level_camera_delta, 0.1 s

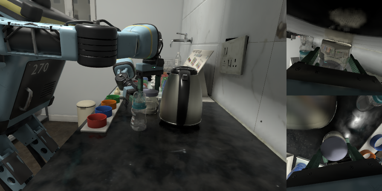R 30 186 715, 0 100 2, -80 1 -59, 77. L 28 236 718, 61 28 -75, 78 0 63, 89. Base. Camera 276, 1 27 96, 100 -3 0

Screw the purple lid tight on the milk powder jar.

R501501499499520500489 L500501501501499499485 B500500500
